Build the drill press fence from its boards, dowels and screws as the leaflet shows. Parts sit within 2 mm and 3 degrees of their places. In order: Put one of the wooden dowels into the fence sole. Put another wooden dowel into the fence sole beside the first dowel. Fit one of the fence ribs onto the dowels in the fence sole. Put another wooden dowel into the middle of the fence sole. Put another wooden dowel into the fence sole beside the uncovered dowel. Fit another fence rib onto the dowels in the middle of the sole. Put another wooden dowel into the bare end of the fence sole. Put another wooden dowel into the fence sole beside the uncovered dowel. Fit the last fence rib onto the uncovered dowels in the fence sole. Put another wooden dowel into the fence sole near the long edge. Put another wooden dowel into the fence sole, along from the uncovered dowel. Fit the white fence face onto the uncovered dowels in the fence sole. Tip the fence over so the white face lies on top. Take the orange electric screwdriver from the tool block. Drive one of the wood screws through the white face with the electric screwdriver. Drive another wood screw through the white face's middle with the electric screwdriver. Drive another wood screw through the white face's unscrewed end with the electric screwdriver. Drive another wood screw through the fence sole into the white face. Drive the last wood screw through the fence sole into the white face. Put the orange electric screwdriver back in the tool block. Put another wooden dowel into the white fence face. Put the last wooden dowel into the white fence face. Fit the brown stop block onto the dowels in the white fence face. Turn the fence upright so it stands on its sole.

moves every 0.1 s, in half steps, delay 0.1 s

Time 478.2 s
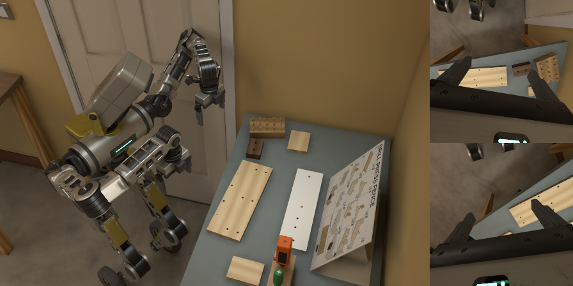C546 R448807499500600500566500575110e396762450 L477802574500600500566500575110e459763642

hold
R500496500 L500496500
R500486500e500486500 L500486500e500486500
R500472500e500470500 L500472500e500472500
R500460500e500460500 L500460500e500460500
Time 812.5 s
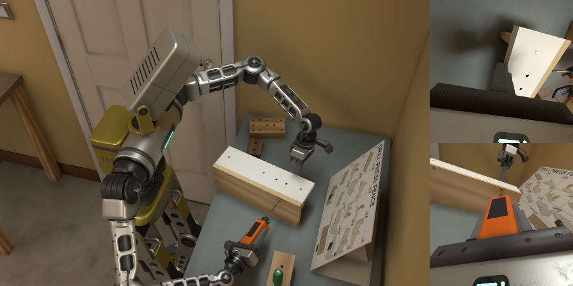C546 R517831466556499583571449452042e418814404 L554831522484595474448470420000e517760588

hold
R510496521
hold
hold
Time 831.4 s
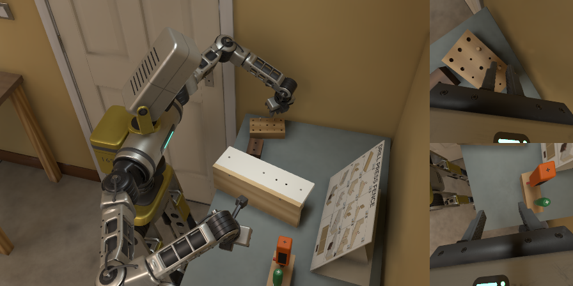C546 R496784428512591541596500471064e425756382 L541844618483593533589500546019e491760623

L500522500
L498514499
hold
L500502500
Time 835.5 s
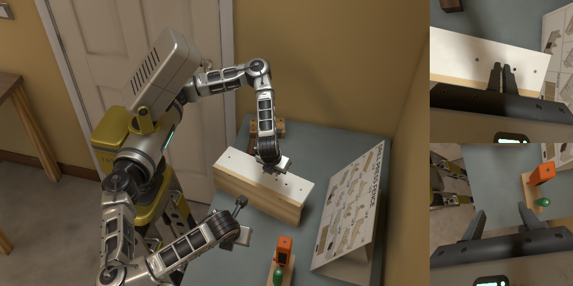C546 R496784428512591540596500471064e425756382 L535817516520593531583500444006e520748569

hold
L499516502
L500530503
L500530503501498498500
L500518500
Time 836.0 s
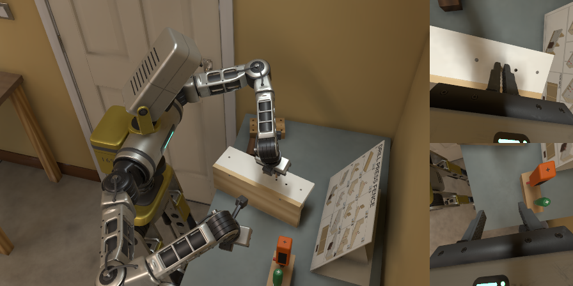C546 R496784428512591540596500471064e425756382 L535821517520593531583501444006e521750569

L498512499
L500510500
L500512500
L500512500
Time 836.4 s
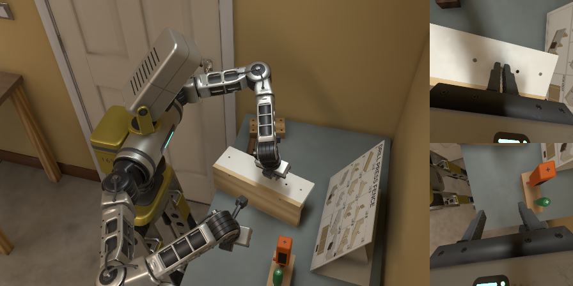C546 R496784428512591540596500471064e425756382 L535824517521593532584500445006e521752568

hold
hold
hold
L500514500
L500522500
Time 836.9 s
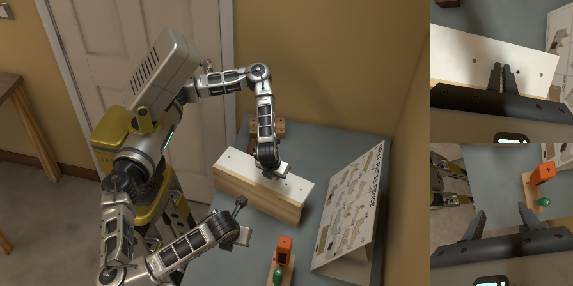C546 R496784428512591540596500471064e425756382 L535824517521592532584500445006e521752568

L500526500
L500530500
L500528500
hold
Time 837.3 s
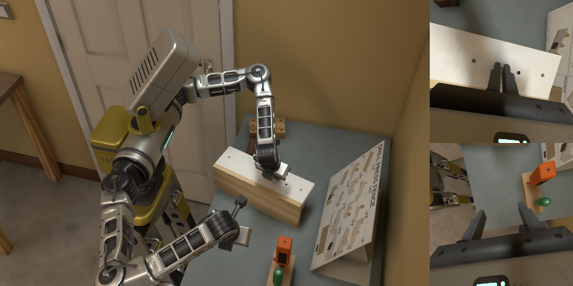C546 R496784428512591540596500471064e425756382 L535826517522592532584499445006e521753567

hold
L500512500
L500502500498502503516
hold
L500500500
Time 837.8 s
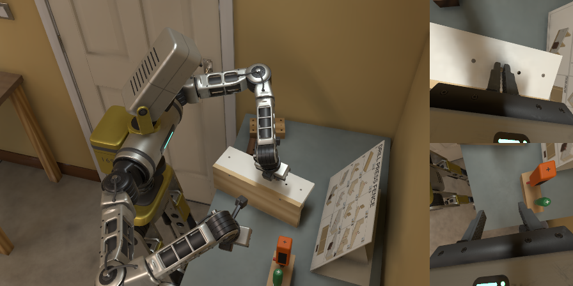C546 R496784428512591540596500471064e425757382 L535826517521592532583500445022e521753568

hold
L500494500
L500470500
L500446500500498500500e495466507
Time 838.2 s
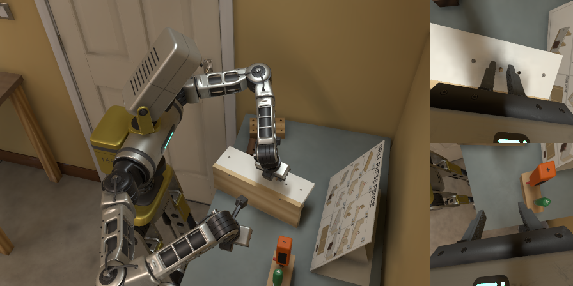C546 R496784428512591540596500471064e425756382 L535826517521593531583500445022e521753568

L500438500500496500500
L499444504500492500500
L495450531500486500500
L494456561500482500500
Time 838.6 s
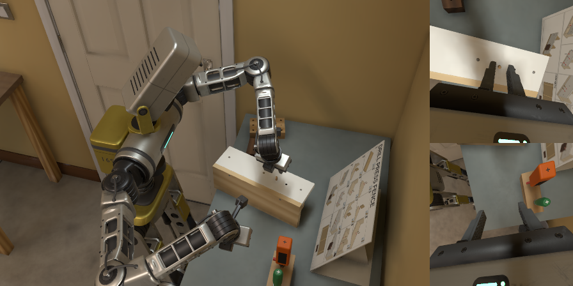C546 R496784428512591541596500471064e425756382 L535814517520593532585500447022e520746570

L494476586500480500500
L492496599500480500500
L491508604502480501500
L491514604502482501500
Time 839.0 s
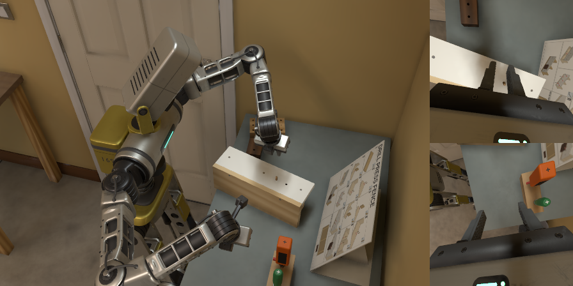C546 R496784428512591541596500471064e425756382 L534809534516593534591499460022e516744585

L491516604500482500500e457514590
L491516604500480500497e452512583
L491518604502480501500
L491520604502480501500
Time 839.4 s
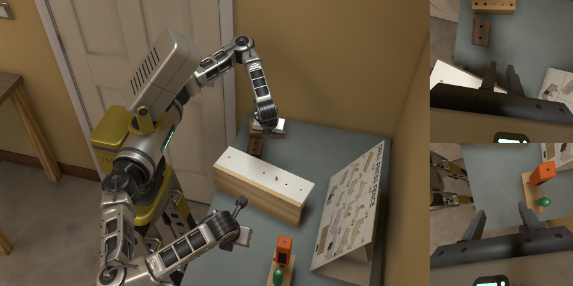C546 R496784428512591541596500471064e425756382 L532812556511593536596499473019e507747605

L492522602500480500500
L492522602500480500500
L491522601502482501500
L491524601503482500500
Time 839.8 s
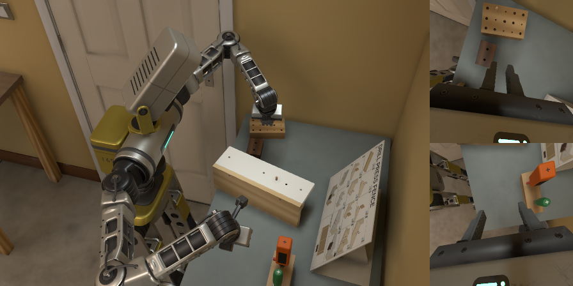C546 R496784428512591541596500471064e425756382 L530816578505593536599500487019e493753620

L492526602501480498500
L492526602500480500500
L492530599500480500500
L492536595501480498500
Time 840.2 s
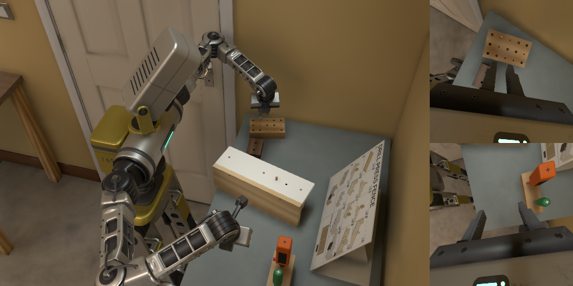C546 R496784428512591541596500471064e425756382 L528822600499593537600500502019e478759630

L493550580502482501500
L494562564500482500500
L496562537501484498500
L498552513501490498500
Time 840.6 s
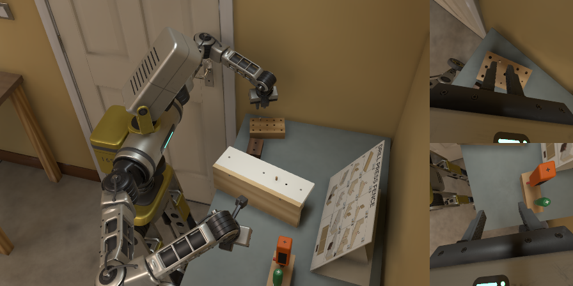C546 R496784428512591541596500471064e425756382 L526832618494593537599500516019e470762633

L501530498500496500500
L500510497500498500500
hold
hold
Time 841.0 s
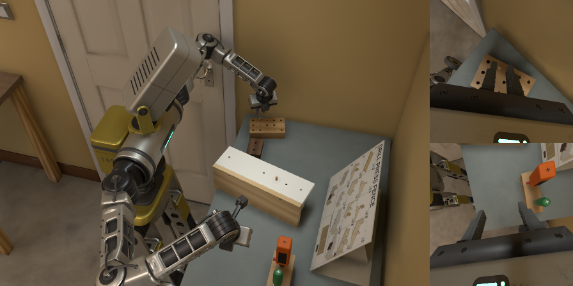C546 R496784428512591540596500471064e425756382 L526839619492593537598500521019e472762633

hold
hold
hold
L501500498
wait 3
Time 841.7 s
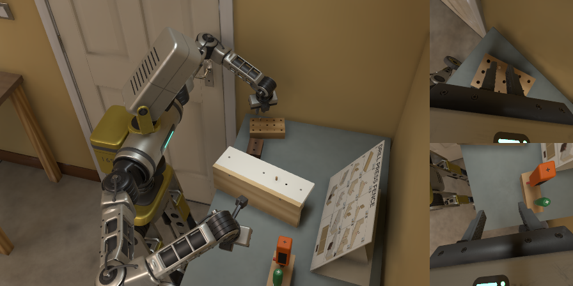C546 R496784428512591540596500471064e425756382 L526839619492593537598500521019e472762633

L500522500
L500544500
L500548500
L500536500
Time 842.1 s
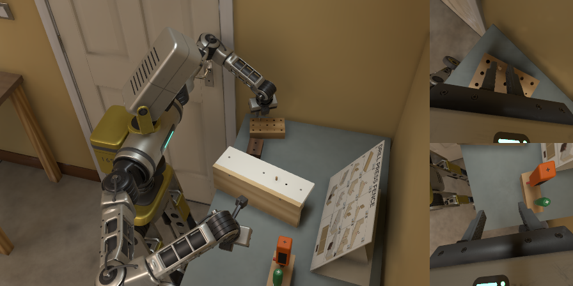C546 R496784428512591540596500471064e425756382 L526845619492593537598500521019e474762632

L500522500
L500514500
hold
L500502500
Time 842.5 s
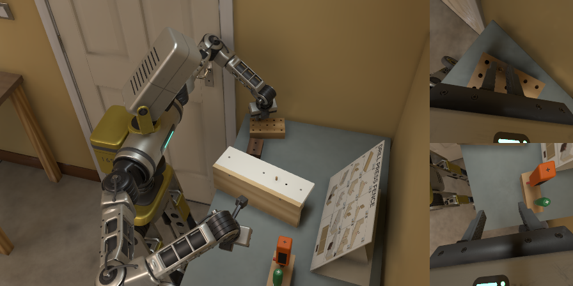C546 R496784428512591540596500471064e425756382 L526850619492593537598500521019e477763631

hold
L500500500500500500481
hold
hold
hold
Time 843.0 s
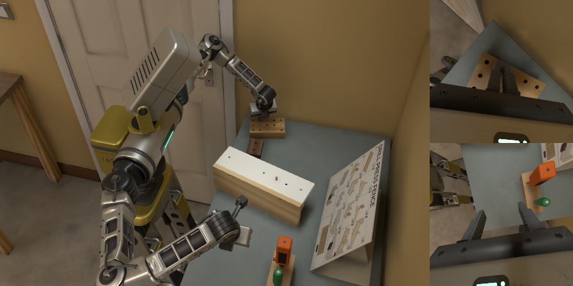C546 R496784428512591540596500471064e425756382 L526850619492593537598500521006e477763631

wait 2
L500488500
L500474500
L500458500
L500446500
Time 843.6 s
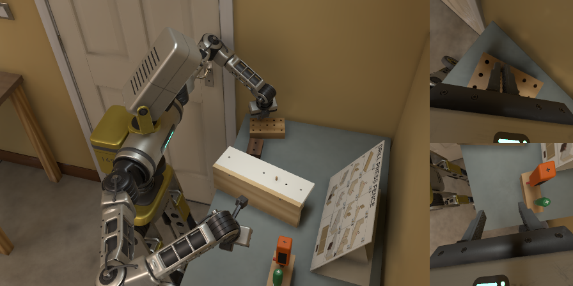C546 R496784428512591540596500471064e425756382 L526847619492593537598500521006e476762631

L499444502500502500500
L501444496500506500500
L505438472500508500500
L510434444502510501500
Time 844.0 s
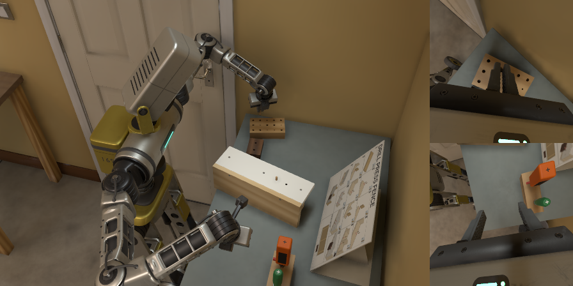C546 R496784428512591540596500471064e425756382 L526835618494593537598499519006e471762633

L514444417502512501500
L516456404499514502500
L516466397499514502500
L516470397500512500500e574474457
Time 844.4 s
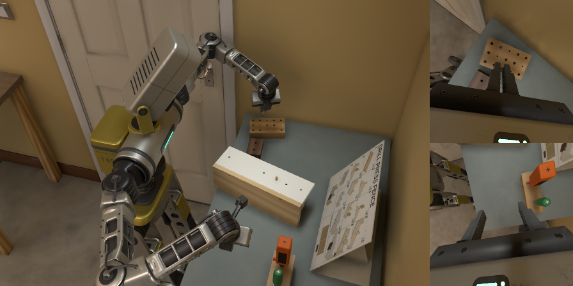C546 R496784428512591540596500471064e425756382 L529823603497593537599500510006e479760630

L517472395500512500500e577472449
L517474395500514500500e574472442
L516478394499514502500e572478436
L516476394500512500500e567476432
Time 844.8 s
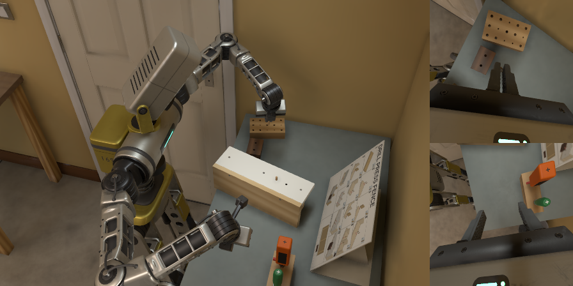C546 R496784428512591540596500471064e425756382 L533817580500593538600500500006e495755619

L516476394498512499500e563480424
L518478393498514499500e557480418
L518480393499514502500e553482410
L517480392500512500500
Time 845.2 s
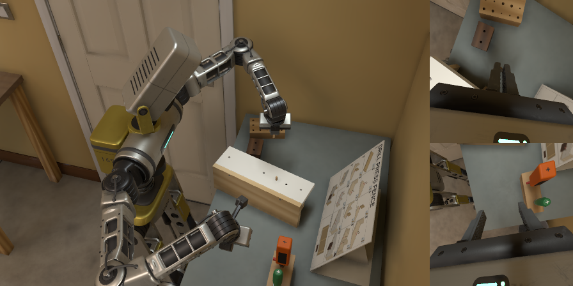C546 R496784428512591540596500471064e425756382 L536812557504593538600500491006e509750603

L517482392498512499500
L517484392498514499500
L517486392500514500500
L516494394500514500500e515484401
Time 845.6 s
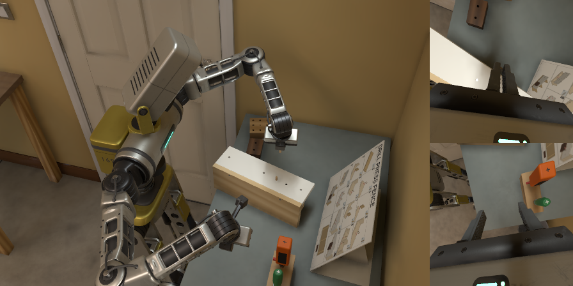C546 R496784428512591540596500471064e425756382 L540808534507593537598500481006e518747582

L514514403498514499500e508484405
L515532420498512499500
L509546455498510499500
L503550485498508499500
